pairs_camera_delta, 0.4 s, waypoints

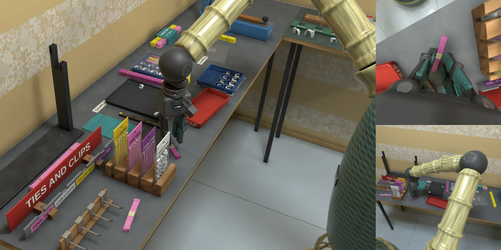R -46 29 1272, -7 79 61, -90 21 -38, 24. Base. Camera 841, 8 -79 -60

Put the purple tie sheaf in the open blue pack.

position x=+0 y=+4 z=+3 rotation rx=-0.1 ry=+0.0 rz=+0.0 | base forward=+0 left=+0 turn_left=+0.0
